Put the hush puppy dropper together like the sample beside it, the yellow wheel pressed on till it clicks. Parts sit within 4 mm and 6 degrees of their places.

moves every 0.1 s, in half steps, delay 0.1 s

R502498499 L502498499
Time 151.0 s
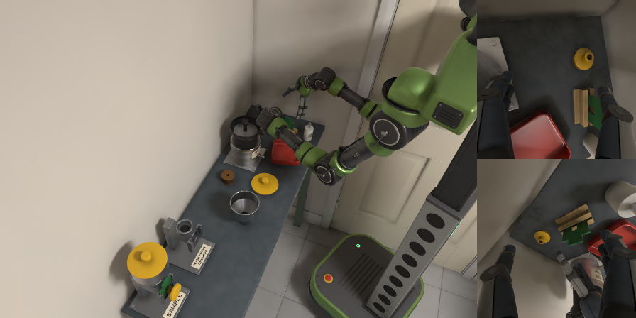C548 R564810611463593498542515410126t500425646i512574647m488574647e665778552 L534823590483589543564477573126t500575645i512426647m488426647e589775487

R502494499 L502494499
R502482499e497482503 L502482499e497482503
R502464499e499464502 L501464498e499464502
R502444499e497448503 L501444498e499448502
R501432498e497440503 L501432498e499442502
R501430498e497440503 L501430498e499440502
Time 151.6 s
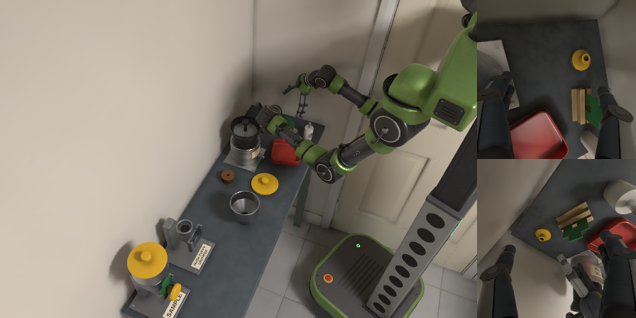C548 R564805611463593498542515410126t500425646i512574647m488574647e665775552 L534819590483589543564477573126t500575645i512426647m488426647e589771487

R501432498e497440503 L502432499e497440503
R502440499e497440503 L502440499e497440503
R502442499e499440502 L502442499e497440503
R502442499e499440502 L502442499e499440502
R502446499e498440501 L502446499e499440502
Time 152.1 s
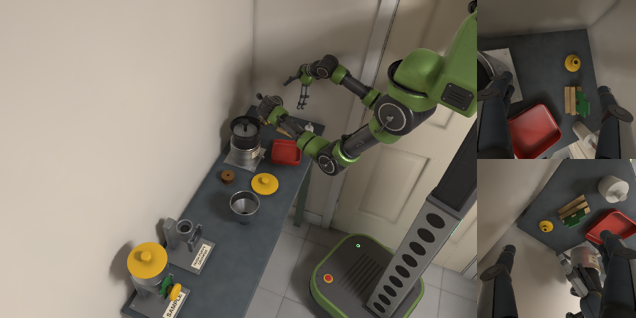C548 R564793611463593498542515410126t500425646i512574647m488574647e664763553 L534806590483589543564477573126t500575645i512426647m488426647e589760487

R501460498e500448500 L503460497e499446502
L503476497
hold
R502496499
R502496499
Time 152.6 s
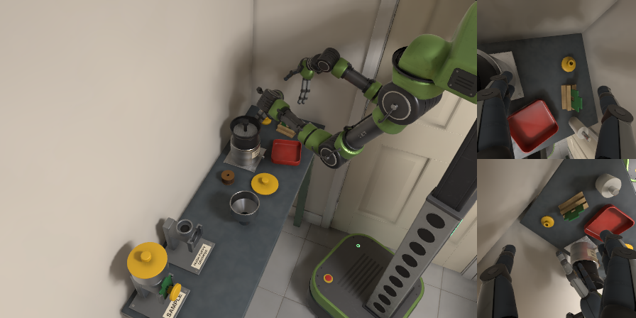C548 R564786611463593498542515410126t500425646i512574647m488574647e665755552 L534799589483589543564477573126t500575645i512426647m488426647e589752487

hold
hold
hold
R504484493498502501500 L516500497499504502500t500492500i500508500m500508500
R506466486497504503500t500504500i500496500m500496500 L534504496497510503500t500488500i500512500m500512500
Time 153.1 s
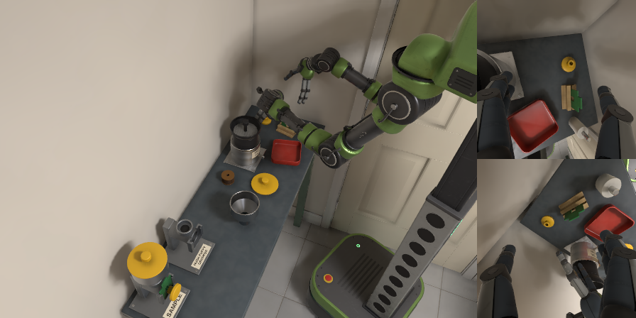C548 R564786611463593498542515410126t500425646i512574647m488574647e665755552 L534799589483589543564477573126t500575646i512426647m488426647e589752487

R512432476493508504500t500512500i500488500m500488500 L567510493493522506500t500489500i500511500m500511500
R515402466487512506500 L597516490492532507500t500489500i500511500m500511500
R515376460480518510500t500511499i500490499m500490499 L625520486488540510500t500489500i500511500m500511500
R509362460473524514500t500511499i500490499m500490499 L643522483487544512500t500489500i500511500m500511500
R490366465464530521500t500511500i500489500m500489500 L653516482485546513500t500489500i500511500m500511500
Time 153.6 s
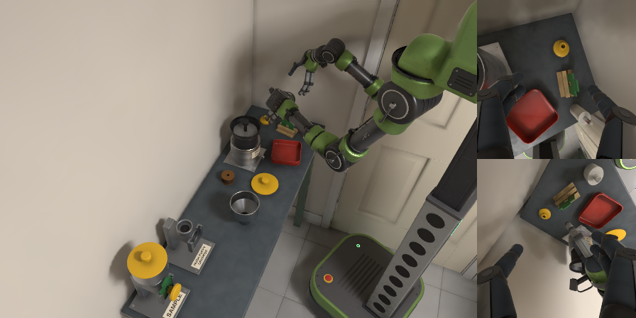C548 R566771606459591495534510407103t500439646i512560647m488560647e664755552 L549802588486590541576483562094t500556646i512445647m488445647e594754485

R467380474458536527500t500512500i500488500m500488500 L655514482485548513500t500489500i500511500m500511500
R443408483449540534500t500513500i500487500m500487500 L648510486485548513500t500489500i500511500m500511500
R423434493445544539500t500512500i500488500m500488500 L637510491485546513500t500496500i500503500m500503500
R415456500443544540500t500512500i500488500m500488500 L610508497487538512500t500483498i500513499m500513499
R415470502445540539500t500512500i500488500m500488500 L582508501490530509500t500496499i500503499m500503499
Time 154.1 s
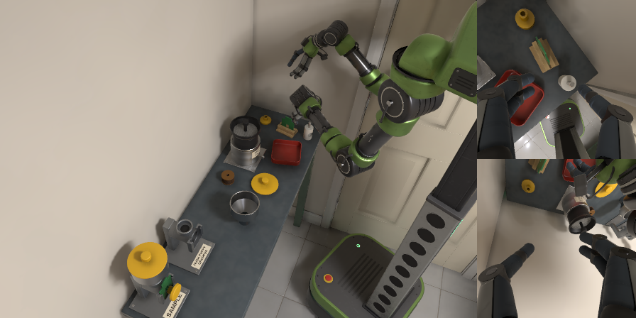C548 R557751602439577482510485402067t500458645i512542646m488542646e657751556 L577805586490593536593496537067t500542646i512458647m488458647e603757481

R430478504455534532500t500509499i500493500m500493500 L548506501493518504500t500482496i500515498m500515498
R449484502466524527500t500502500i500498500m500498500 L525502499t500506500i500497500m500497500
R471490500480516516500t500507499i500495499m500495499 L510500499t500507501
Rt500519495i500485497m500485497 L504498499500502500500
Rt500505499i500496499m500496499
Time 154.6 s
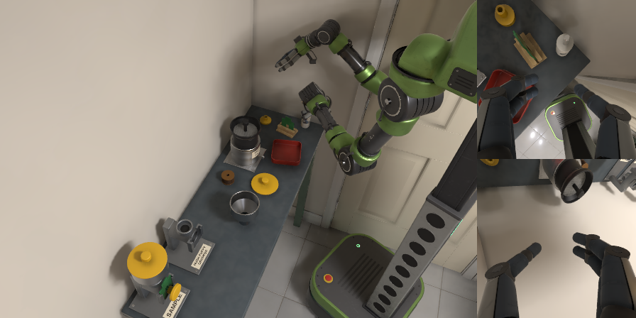C548 R545747603422559477497461408044t500470645i512531646m488531646e653748559 L585806586491594533596500527058t500538645i512463646m488463646e606757482

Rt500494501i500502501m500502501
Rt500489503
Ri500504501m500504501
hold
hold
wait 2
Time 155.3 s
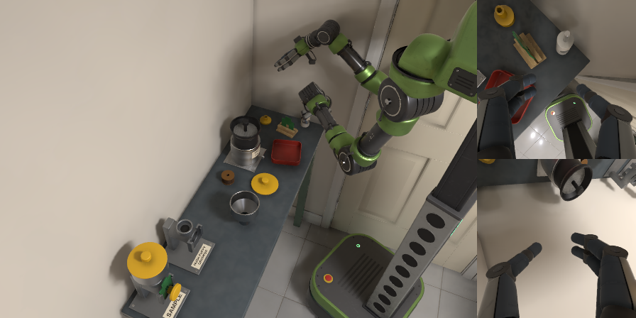C548 R544747603422558478497460408045t500468646i512531646m488531646e653748559 L585806586491594533596500527062t500540645i512461646m488461646e606757482

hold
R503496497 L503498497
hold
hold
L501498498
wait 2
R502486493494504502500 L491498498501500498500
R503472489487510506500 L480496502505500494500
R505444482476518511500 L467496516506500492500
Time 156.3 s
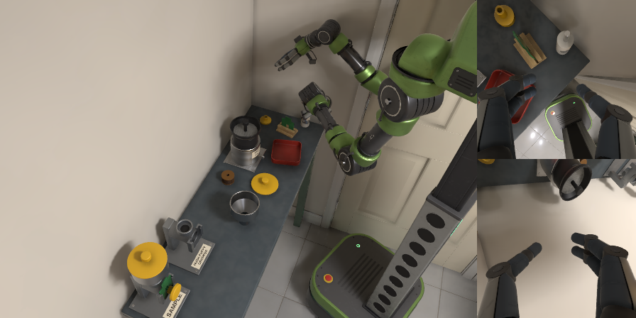C548 R545746602421557478496459409045t500468646i512531646m488531646e653748559 L585806586491594533596500527062t500540645i512461646m488461646e606757482

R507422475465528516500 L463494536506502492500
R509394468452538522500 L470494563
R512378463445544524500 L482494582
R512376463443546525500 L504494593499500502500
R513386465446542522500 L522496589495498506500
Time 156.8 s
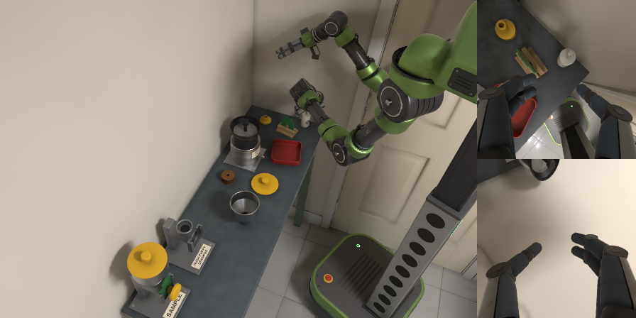C548 R545729597411541483485436425045t500468646i512531646m488531646e652748559 L579805595495593536597495526062t500540645i512461646m488461646e601753490

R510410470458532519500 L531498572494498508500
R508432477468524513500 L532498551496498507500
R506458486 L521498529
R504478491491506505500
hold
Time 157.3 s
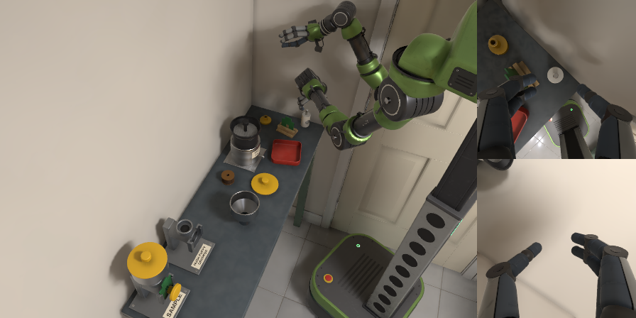C548 R547714593405529492480418447045t500468646i512531646m488531646e649746559 L584805608491594533596500527062t500540645i512461646m488461646e600747502

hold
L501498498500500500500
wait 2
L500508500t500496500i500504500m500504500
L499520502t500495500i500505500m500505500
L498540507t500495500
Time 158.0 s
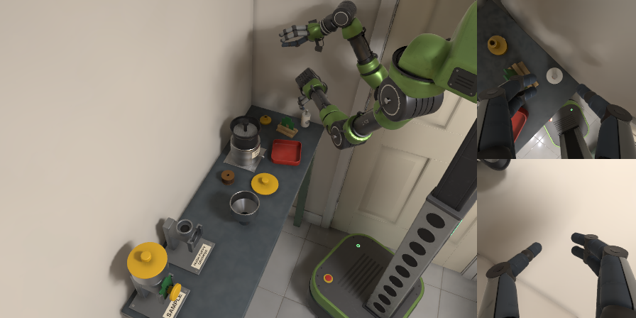C548 R547713593404528492480417447045t500468646i512531646m488531646e649746559 L584806608491594533596500527059t500538645i512463646m488463646e600747503

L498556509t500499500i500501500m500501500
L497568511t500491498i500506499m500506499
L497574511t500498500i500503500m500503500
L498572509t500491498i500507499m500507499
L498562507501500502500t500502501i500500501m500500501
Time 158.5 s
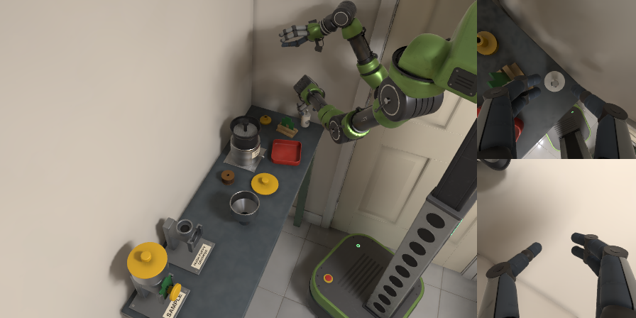C548 R547713593404528492480417447045t500468646i512531646m488531646e649746559 L583817610491594533596500527046t500531645i512469646m488469646e599744507

L499546504
L501530502
hold
hold
hold
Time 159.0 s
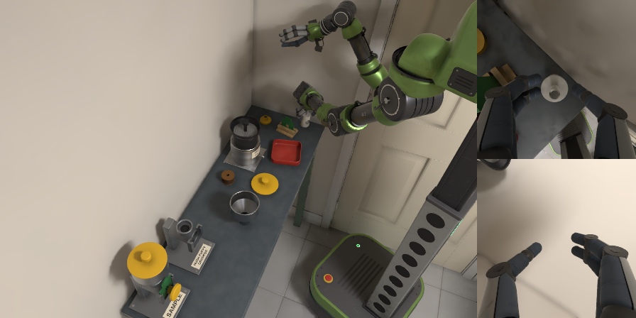C548 R547713593404528492480417447045t500468646i512531646m488531646e649746559 L583825612490594533596500527047t500533646i512469647m488469647e597740512

Lt500496500i500505500m500505500
Lt500495500
Lt500495500i500505500m500505500
Lt500495500i500505500m500506500
Lt500495500i500505500m500506500
Lt500498500i500505500m500502500
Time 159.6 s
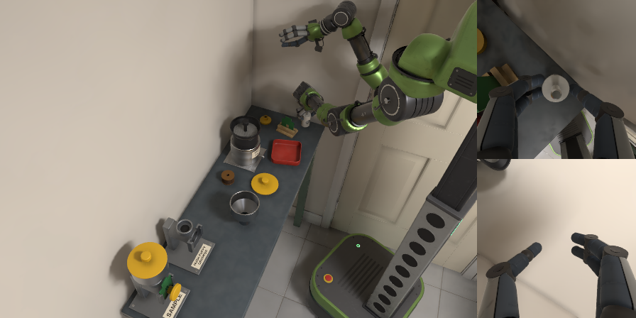C548 R547713593404528492480417447045t500468646i512531646m488531646e649746559 L583825612490594533596500527035t500527646i512475647m488474647e597740512

Lt500494498i500505498m500505498
Lt500482493i500513495m500514495
Lt500471487i500521492m500523492
Lt500469486i500524491m500525491
hold
Lt500471487m500526490
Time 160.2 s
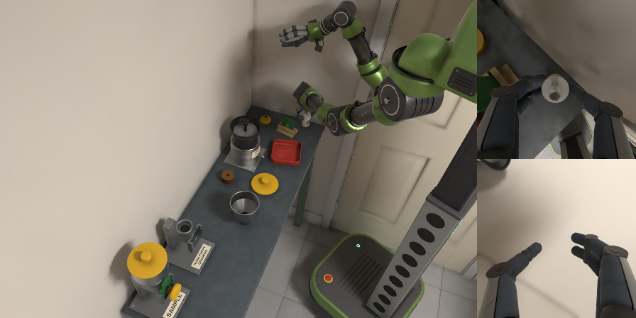C548 R547713593404528492480417447045t500468646i512531646m488531646e649746559 L583825612490594533596500527031t500524644i512477646m488476646e597740512

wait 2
L499492498
L501484498
L501470489500502500500
L500458477502504501500
L497446453504508505500
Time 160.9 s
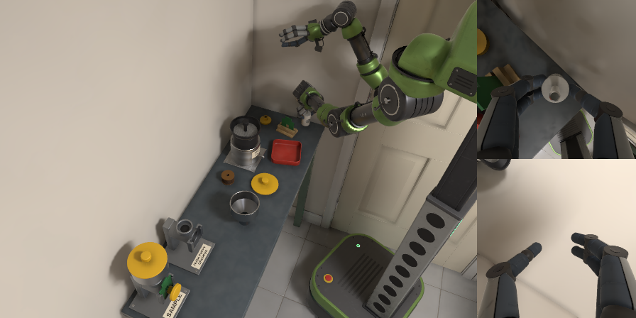C548 R547713593404528492480417447045t500468646i512531646m488531646e649746559 L583823611491594533596500526030t500524644i512477646m488476646e597741511

L494438429507510508500
R501498496 L485438400506514513500
L475442378507516517500
L461450366506516519500
L448458359506514521500
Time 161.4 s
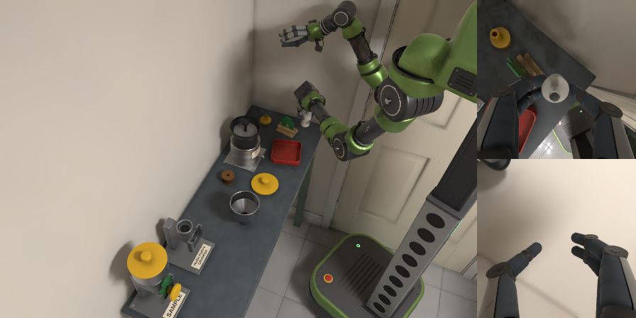C548 R547713593404528492480417447045t500468646i512531646m488531646e649746559 L580812596487592537598506519030t500524644i512477646m488476646e602752494

L438464358505514524500
L432468359505512524500
L428470361505512524500
L424472362505512524500
L421472365503512526500
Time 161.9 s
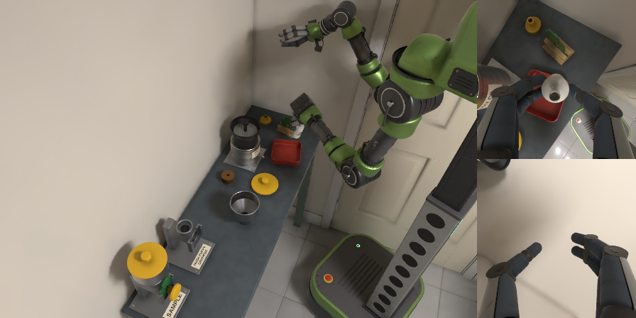C548 R547713593404528492480417447045t500468646i512531646m488531646e649746560 L568806569477588543597520511030t500524644i512477646m488476646e607759471

L417472366503512526500
L414472369504512528500
L414472369504512528500
L412472369504512528500
L412472369504512528500
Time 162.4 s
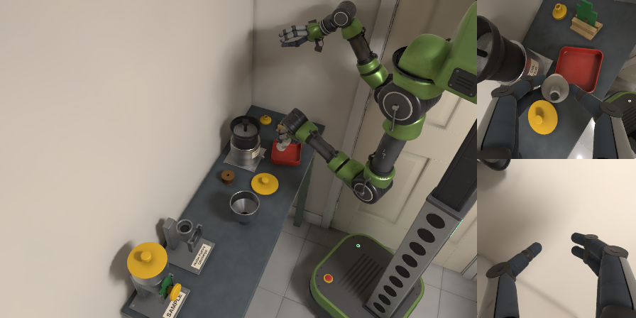C548 R547713593404528492480417447045t500468646i512531646m488531646e648746560 L551800544467581548593536504030t500524644i512477646m488476646e614761458

L412472369505512530500
L412470369505512530500
L414472369505510532500
L416472368503510532500
L417476366503510532500
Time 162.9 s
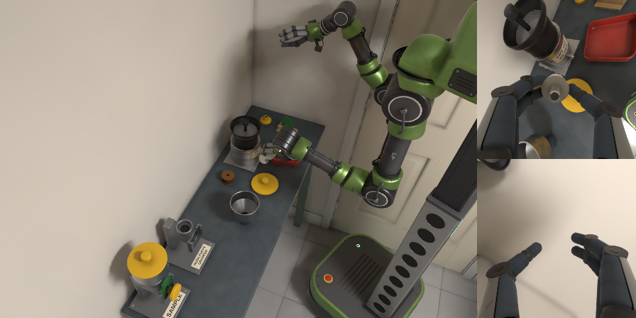C548 R547713593404528492480417447045t500468646i512531646m488531646e648746560 L534794519456572554585553498030t500524644i512477646m488476646e620761454

L418478363501510533500
L422480360501508531500
L425482357499508532500
L431486356499508532500t500472488
L436492352497508532500
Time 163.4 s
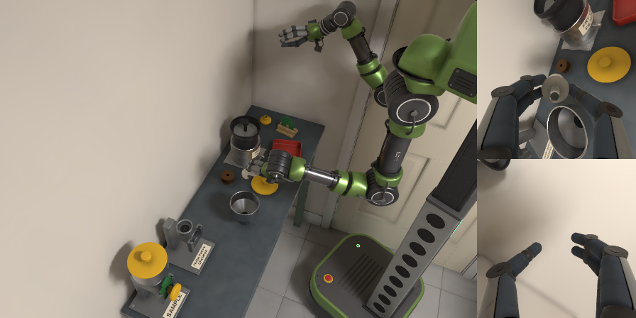C548 R546713593404528492480417447045t500468646i512531646m488531646e648746560 L519790493446561558572569494030t500524644i512477646m488476646e621761456

L442498350497508532500
L447502347495508533500
L451508346493508533500
L457514344493508533500
L459522345491508534500
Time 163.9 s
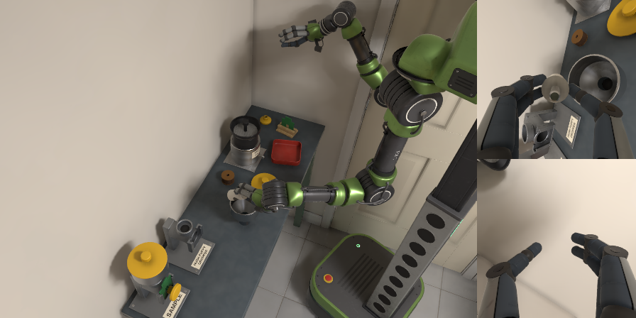C548 R546713593404528492480417447045t500468646i512531646m488531646e648746560 L508790465438550560556582488030t500524644i512477646m488476646e616761456

L462530347491508534500
L460540349490508536500
L457546354490510538500
L453550366490510538500
L447548382490510538500
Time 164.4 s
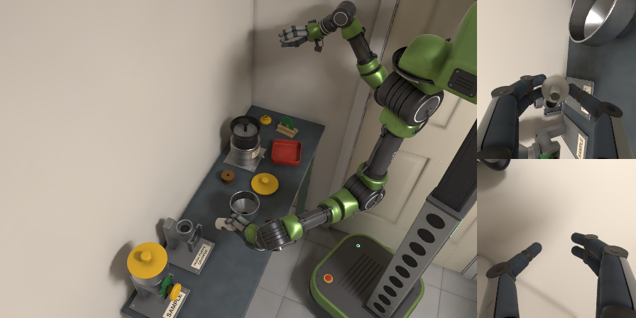C548 R546713593404528492480417447045t500468646i512531646m488531646e648746560 L499797437432538563534592481030t500524644i512477646m488476646e606760451

L451538410491508532500
L459528437493506525500
L475514464494502514500
L489506482496500507500
hold
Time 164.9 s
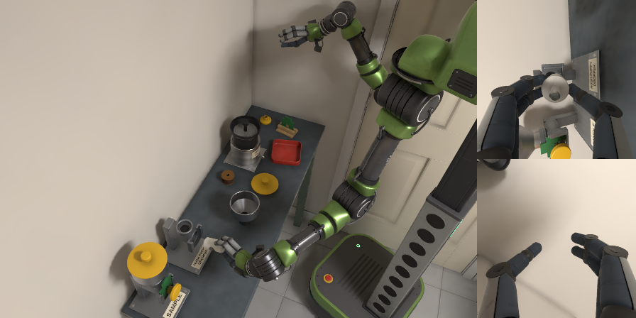C548 R546713593404528492480417447045t500468646i512531646m488531646e648746560 L491803422429529565516596475030t500524644i512477646m488476646e596758442

hold
hold
hold
hold
hold
hold
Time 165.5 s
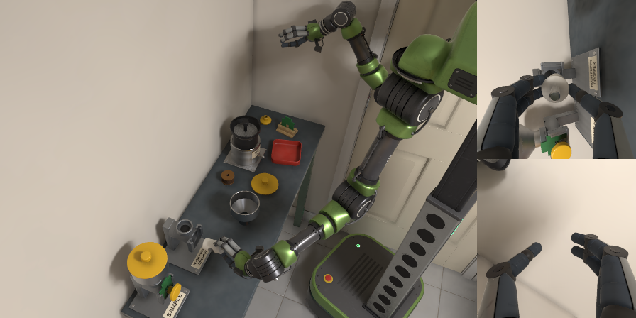C548 R546713593404528492480417447045t500468646i512531646m488531646e649746560 L490804421429529564516595475030t500524644i512477646m488476646e596757441

L503496503
hold
hold
L504496501
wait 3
L489502512501500502500
